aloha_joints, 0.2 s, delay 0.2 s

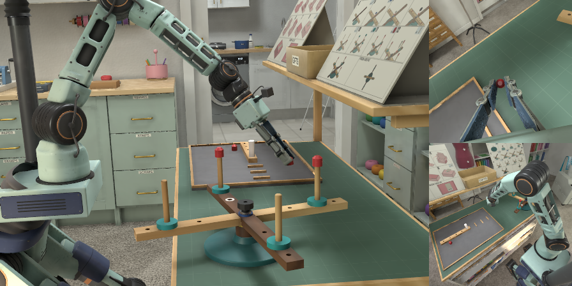R joints -41 28 -36 111 -29 17 -114, 625 14 849, 56 -28 -78, -45 -89 0, 20. Torso joints 200. Base. Camera 336 -1324 1204, 7 97 -22, 100 -8 -4
[-0.716, 0.489, -0.622, 1.939, -0.502, 0.288, -1.993, 0.14, 0.200, 0.000, 0.000, 0.000]

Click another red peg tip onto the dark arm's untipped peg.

[-0.575, 0.387, -0.642, 1.986, -0.512, 0.335, -2.032, 0.06, 0.200, 0.000, 0.000, 0.000]
